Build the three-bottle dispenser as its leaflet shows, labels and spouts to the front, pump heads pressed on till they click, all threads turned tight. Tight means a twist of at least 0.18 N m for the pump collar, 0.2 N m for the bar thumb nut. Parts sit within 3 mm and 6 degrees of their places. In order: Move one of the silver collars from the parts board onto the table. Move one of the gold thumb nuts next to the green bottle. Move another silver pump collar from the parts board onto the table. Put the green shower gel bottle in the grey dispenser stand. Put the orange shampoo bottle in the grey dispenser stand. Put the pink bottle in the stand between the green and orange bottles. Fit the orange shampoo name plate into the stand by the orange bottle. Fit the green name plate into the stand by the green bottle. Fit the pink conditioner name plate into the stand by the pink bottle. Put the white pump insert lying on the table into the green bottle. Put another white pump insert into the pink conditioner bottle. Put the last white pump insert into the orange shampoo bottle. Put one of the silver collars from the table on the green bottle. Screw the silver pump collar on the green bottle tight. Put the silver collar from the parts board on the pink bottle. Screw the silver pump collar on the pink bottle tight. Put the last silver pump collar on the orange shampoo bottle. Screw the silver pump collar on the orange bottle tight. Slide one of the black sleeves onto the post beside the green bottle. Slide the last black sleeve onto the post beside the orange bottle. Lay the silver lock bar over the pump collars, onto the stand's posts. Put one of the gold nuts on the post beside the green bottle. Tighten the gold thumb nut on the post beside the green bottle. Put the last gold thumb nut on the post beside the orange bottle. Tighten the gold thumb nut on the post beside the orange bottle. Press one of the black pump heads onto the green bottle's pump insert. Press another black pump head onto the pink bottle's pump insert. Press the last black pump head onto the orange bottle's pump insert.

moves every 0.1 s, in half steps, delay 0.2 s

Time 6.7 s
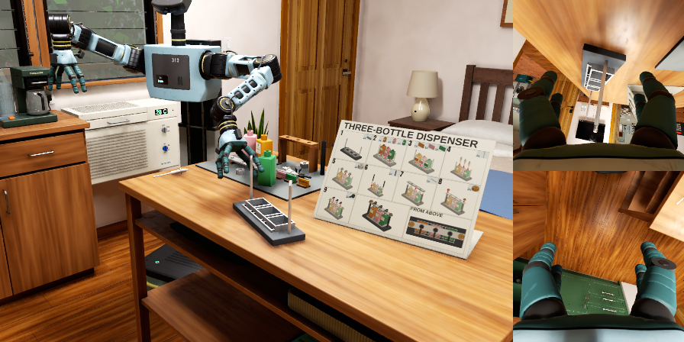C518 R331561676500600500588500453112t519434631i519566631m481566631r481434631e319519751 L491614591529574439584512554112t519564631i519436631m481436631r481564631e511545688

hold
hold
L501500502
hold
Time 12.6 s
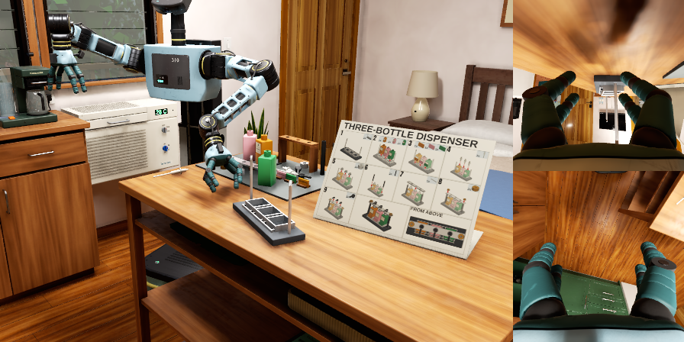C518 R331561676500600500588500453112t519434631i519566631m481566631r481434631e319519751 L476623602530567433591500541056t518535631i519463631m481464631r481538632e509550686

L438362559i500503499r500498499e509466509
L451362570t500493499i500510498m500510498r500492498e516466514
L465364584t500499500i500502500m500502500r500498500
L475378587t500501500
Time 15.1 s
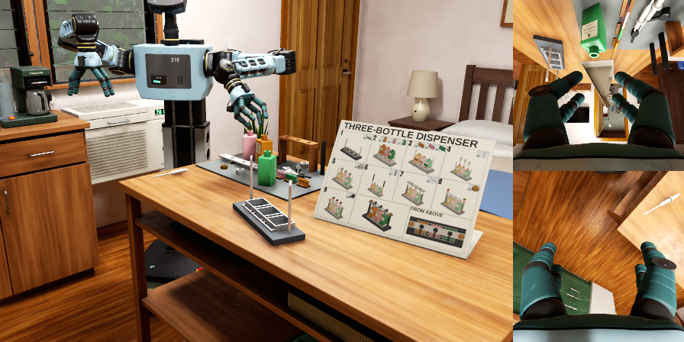C518 R360561653500600500599500485112t519434631i519566631m481566631r481434631e325519718 L501583647551567446573500569043t518530631i519471631m481470631r481529631e529541732

B502487554
B502489544
B501492532
B501496519
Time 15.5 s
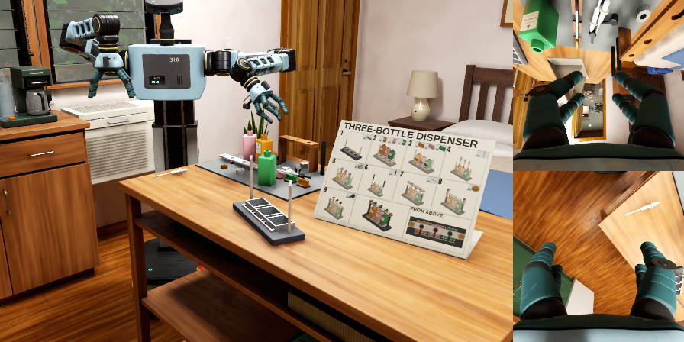C518 R383561645500600500600500507112t519434631i519566631m481566631r481434631e333519702 L521583669561567459556500583043t518530631i519471631m481470631r481529631e531541755

B503500506
B510507500
B519514499
B522516500
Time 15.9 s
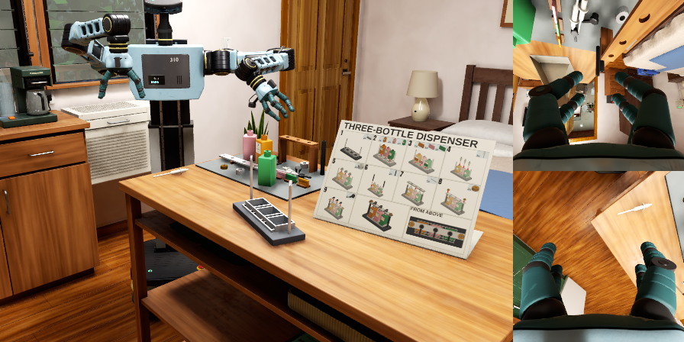C518 R390561643500600500599500514112t519434631i519566631m481566631r481434631e337519696 L527583676564567463551500586043t518530631i519471631m481470631r481529631e530541763

B516511500
hold
hold
hold
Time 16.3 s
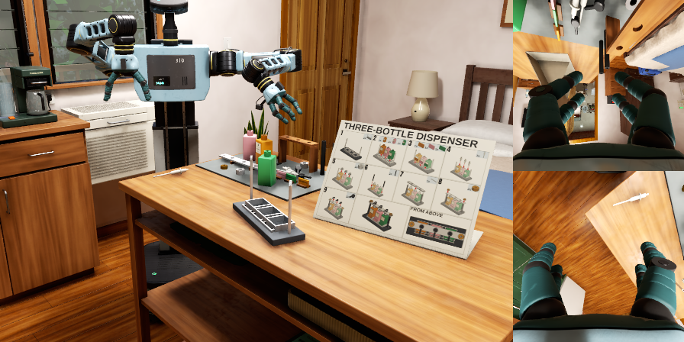C518 R397562634499600501599501514112t519434631i519566631m481566631r481434631e343519690 L534584668563568463551499586043t518530631i519471631m481470631r481529631e537541755

hold
hold
hold
hold
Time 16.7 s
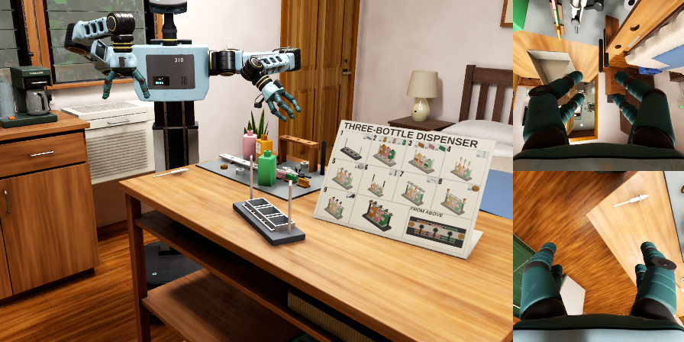C518 R395560637500600500599500514112t519434631i519566631m481566631r481434631e342519690 L532582670564567462551500586043t518530631i519471631m481470631r481529631e537541756

hold
hold
hold
hold
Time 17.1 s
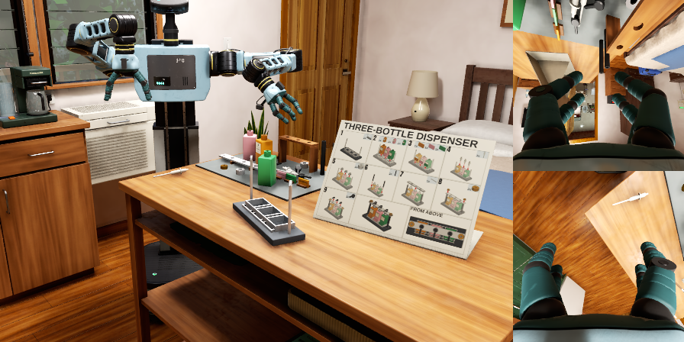C518 R397561636500600500599500514112t519434631i519566631m481566631r481434631e343519690 L533583669564567463551500586043t518530631i519471631m481470631r481529631e537541756

hold
L501490515493486513500
L503480532487472527500
L506472555479452542500
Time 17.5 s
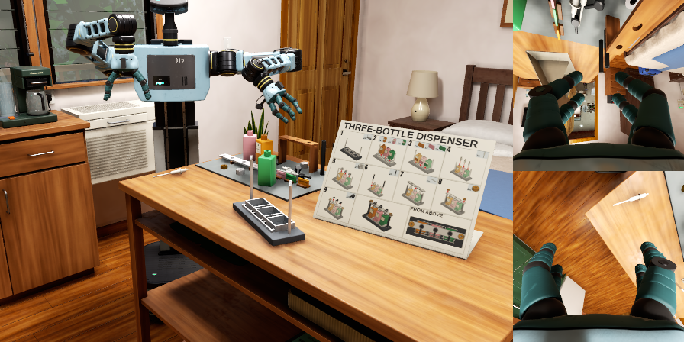C518 R396561636500600500599500514112t519434631i519566631m481566631r481434631e343519690 L533583669564567463551500586043t518530631i519471631m481470631r481529631e537541756

L506470573476436553500
L501478589475422560500
L494490602477416559500
L486510611480410558500
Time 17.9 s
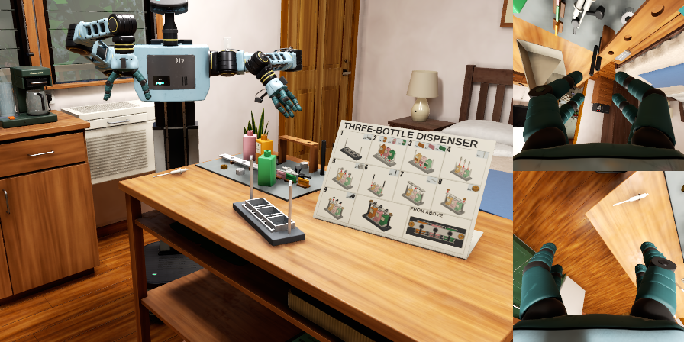C518 R396561636500600500599500514112t519434631i519566631m481566631r481434631e343519690 L534580676557576469530516594043t518530631i519471631m481470631r481529631e538542761

L478528618486406555500
L465552619490404550500
L454574616494404546500
L448592608499404541500e487532561
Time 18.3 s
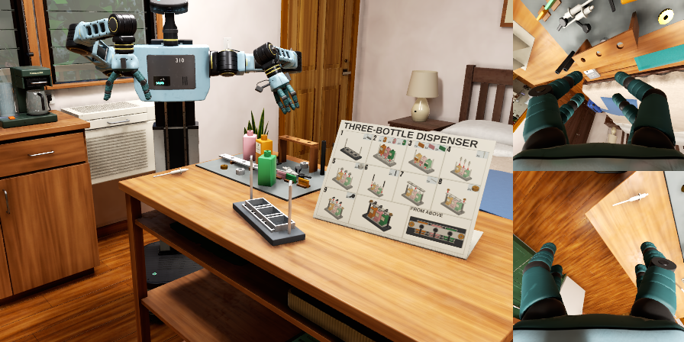C518 R396561636500600500599500514112t519434631i519566631m481566631r481434631e343519690 L533581693542589482477530593043t518530631i519471631m481470631r481530631e538545772

L442606597504404538500e488530556
L439614586509404534500
L439620577511406530500
L443616563516408526500
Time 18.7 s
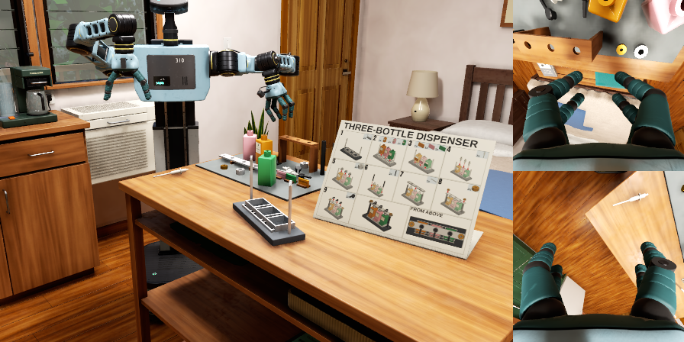C518 R396561636500600500599500514112t519434631i519566631m481566631r481434631e343519690 L525594710525597497428521566043t518530631i519471631m481470631r481530631e536550783

L448606552516416521500
L461582538515436515500
L474556525509458509500
L487530514
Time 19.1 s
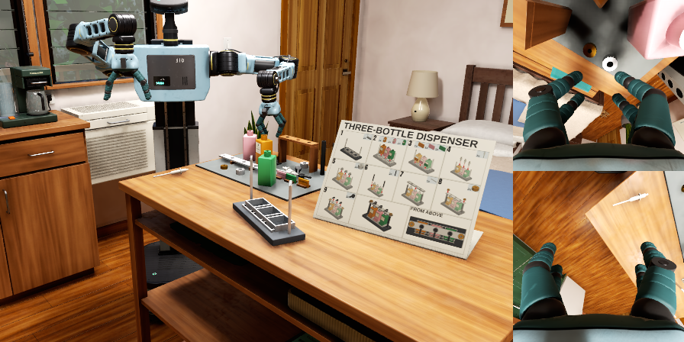C518 R396561636500600500599500514112t519434631i519566631m481566631r481434631e343519690 L516613721507599513403504523043t518530631i519471631m481470631r481530631e535552787

hold
hold
L496500502
hold
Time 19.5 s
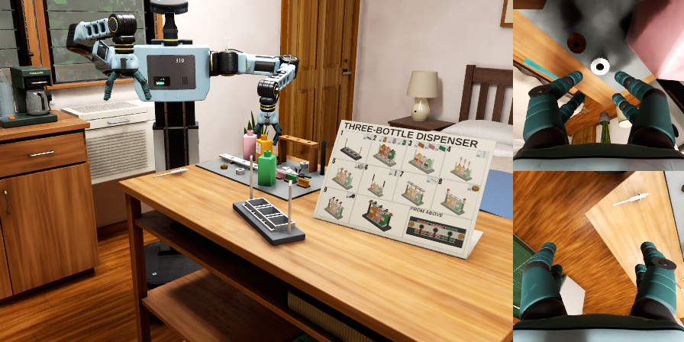C518 R396561636500600500599500514112t519434631i519566631m481566631r481434631e343519690 L513620724501598518400500505043t518530631i519471631m481470631r481530631e536551786

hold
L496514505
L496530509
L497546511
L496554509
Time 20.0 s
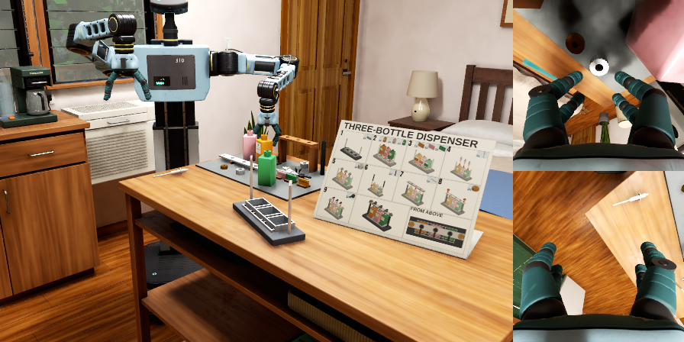C518 R396561636500600500599500514112t519434631i519566631m481566631r481434631e343519690 L512622724501598517400500505043t518530631i519471631m481470631r481530631e536551786

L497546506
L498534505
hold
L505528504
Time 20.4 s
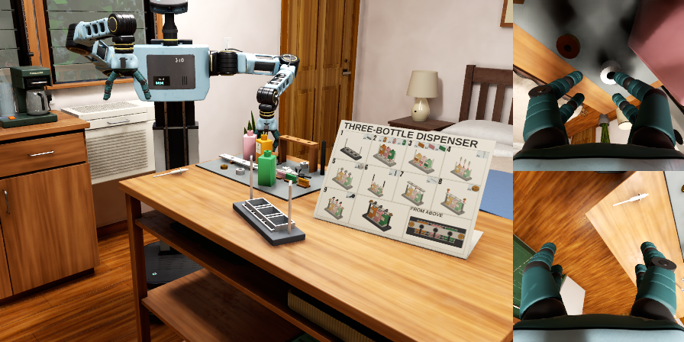C518 R396561636500600500599500514112t519434631i519566631m481566631r481434631e343519690 L512627725500599517400499505040t518527629i519471631m481470631r481530631e536551785

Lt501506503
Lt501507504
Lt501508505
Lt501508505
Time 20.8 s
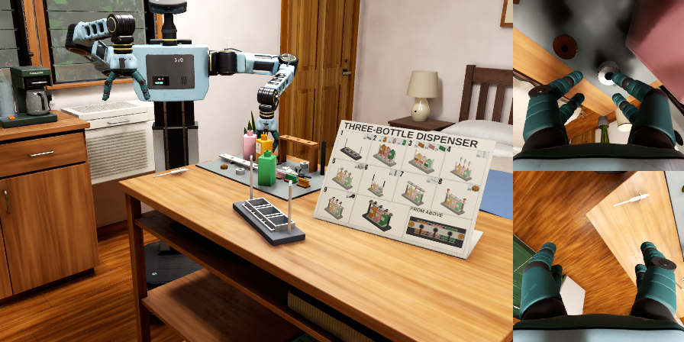C518 R395561636500600500599500514112t519434631i519566631m481566631r481434631e343520689 L511628725498599515400497505039t518526628i519471631m481470631r481530631e536551786

L505524504t501509505
L505512502t501510504
L504494500t501511504
L504472498t501511504
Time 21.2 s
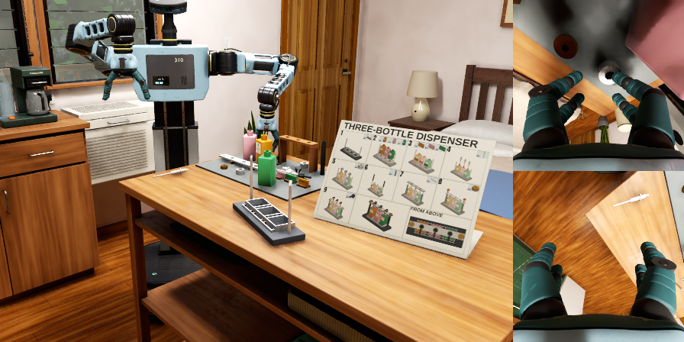C518 R395561636500600500599500514112t519434631i519566631m481566631r481434631e343520689 L511628725498599514400497505039t519526630i519471631m481470631r481530631e535551786

L500450500505504493500
L494448505499530498500t500502500e496506518
L487462514492560506500t499495498
L484480517488586511500t499493497
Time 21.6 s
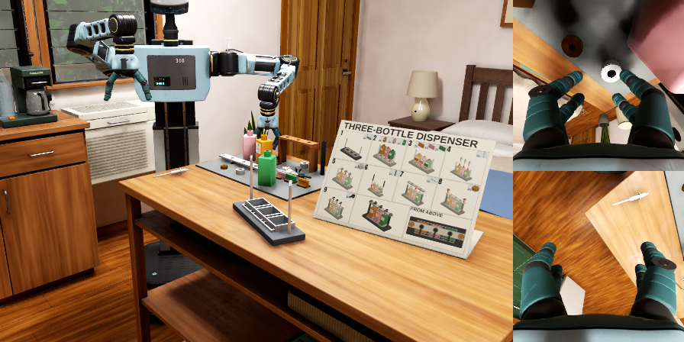C518 R397561635500600500599500514112t519434631i519566631m481566631r481434631e343520690 L512623724500599516400499506050t519537634i519471631m481470631r481530631e536551786

L487494514486602512500
L495500503483610511500
L501502493484612508500e489506526
L503504489485596506500
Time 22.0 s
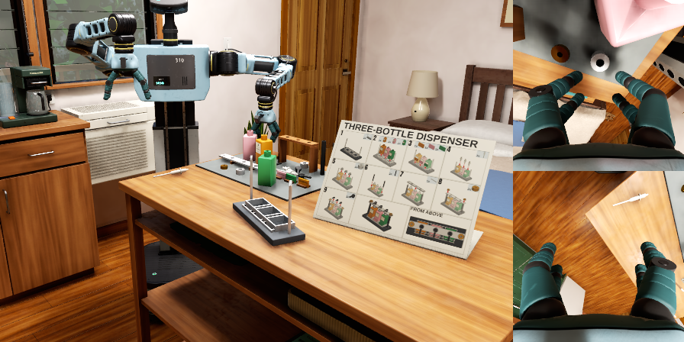C518 R396561636500600500599500514112t519434631i519566631m481566631r481434631e343519690 L510620726501600509414496550043t519530631i519471631m481470631r481530631e534552792

L503504489488574502500
L501502493492544502500
L498500496496522500500
hold
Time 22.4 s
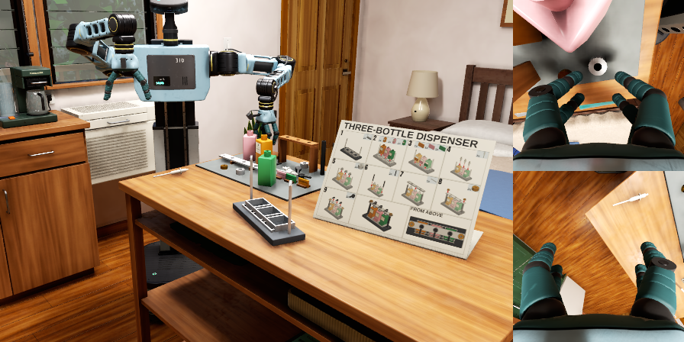C518 R396561636500600500599500514112t519434631i519566631m481566631r481434631e343519690 L511621724500600501449499586043t519530631i519471631m481470631r481530631e532553796

L498500501
hold
hold
hold
hold
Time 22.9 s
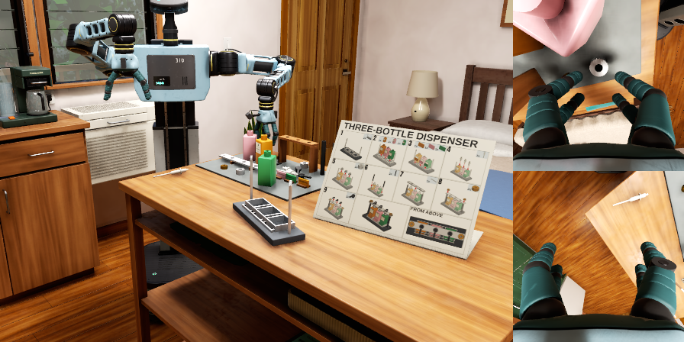C518 R396561636500600500599500514112t519434631i519566631m481566631r481434631e343519690 L511621724500600500454500589043t519530631i519471631m481470631r481530631e532553796

hold
L499500503
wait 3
L497514504
L499532503
L499548503
L499556503
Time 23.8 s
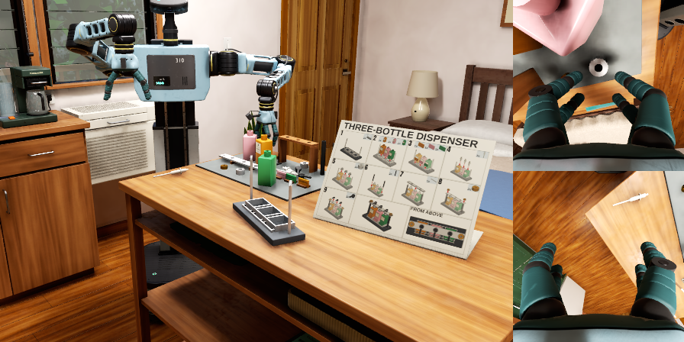C518 R396561636500600500599500514112t519434631i519566631m481566631r481434631e343519690 L511622724500600500454500589043t519530631i519471631m481470631r481530631e532553796

L497548504
L497534504
L497518504
hold
